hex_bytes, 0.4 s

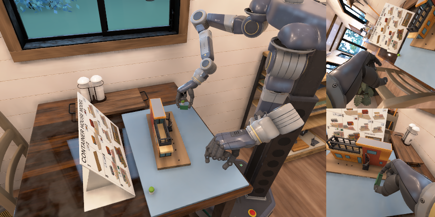R 117 665 901, -2 92 -40, -100 0 6, 24, tips 15 20 124, 16 73 125, 6 45 63, -10 43 56, -22 42 51. L 175 542 434, -29 92 -27, 95 23 -22, 27, tips 15 -18 124, 15 -75 125, 6 -44 74, -10 -40 66, -22 -39 59. Base. Camera 787, 1 61 80, 100 -1 0

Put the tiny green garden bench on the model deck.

A758918525F5804CFAEA58008008008008008008008008008008008008008008007FC801803800800800B91800800800800800800800800800800800800800800800800800800
